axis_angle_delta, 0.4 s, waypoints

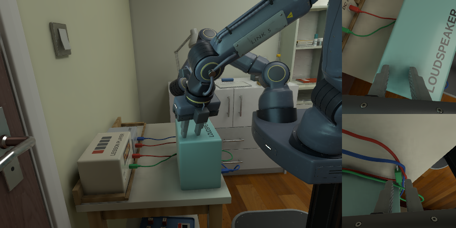R 414 -27 798, -27 35 -90, -80 -61 0, 18. L 461 183 925, 12 -41 -90, -96 -29 0, 31. Base. Camera 513 771 1176, 0 -95 -31, -100 1 -5

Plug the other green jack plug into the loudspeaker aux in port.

right position: -0.5 0.9 -1.5; rotation: 0.46 0.89 0.03 0.5
left position: 0.0 -0.1 -1.7; rotation: 0.90 0.24 -0.36 0.6; gripper: 3.2
base: 0.0 0.0 0.0
